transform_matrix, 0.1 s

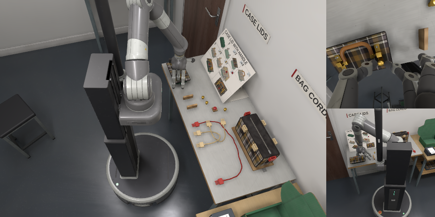R 273 408 899, 1 0 -100, -3 -100 0, 18, tips 0 -21 175, 30 106 170, 0 20 178, -30 106 171. Base. Camera 189 -691 2164, -1 54 -84, 100 1 -1
matrix: 1.000 -0.029 0.007 0.273 -0.029 -1.000 0.003 0.408 0.007 -0.003 -1.000 0.899; gripper: 0.018; thumb: 0.000 -0.021 0.175; index: 0.030 0.106 0.170; middle: 0.000 0.020 0.178; ring: -0.030 0.106 0.171
base: 0.000 0.000 0.000

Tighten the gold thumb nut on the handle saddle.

matrix: 1.000 -0.002 0.007 0.273 -0.002 -1.000 0.003 0.408 0.007 -0.003 -1.000 0.899; gripper: 0.020; thumb: 0.000 -0.022 0.175; index: 0.030 0.121 0.159; ring: -0.030 0.122 0.160
